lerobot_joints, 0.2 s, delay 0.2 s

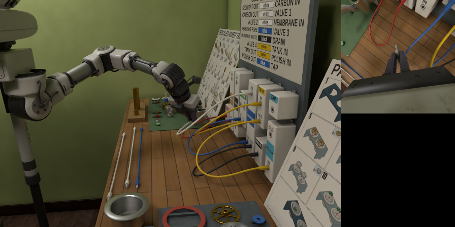R joints -55 107 93 107 -75 -89 -101, 796 95 135, 34 40 -85, 75 -66 -1, 11. Torso joints 636. Base. Camera 659 -950 505, 5 95 -31, 100 -6 -4
{"j1.pos": -55.1, "j2.pos": 107.5, "j3.pos": 92.8, "j4.pos": 107.2, "j5.pos": -74.8, "j6.pos": -88.5, "j7.pos": -101.5, "grip.pos": 10, "t1.pos": 636.4, "forward.pos": 0.0, "left.pos": 0.0, "turn_left.pos": 0.0}

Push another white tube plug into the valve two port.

{"j1.pos": -55.3, "j2.pos": 106.4, "j3.pos": 88.2, "j4.pos": 103.3, "j5.pos": -75.1, "j6.pos": -77.1, "j7.pos": -72.8, "grip.pos": 0, "t1.pos": 637.5, "forward.pos": 0.0, "left.pos": 0.0, "turn_left.pos": 0.0}
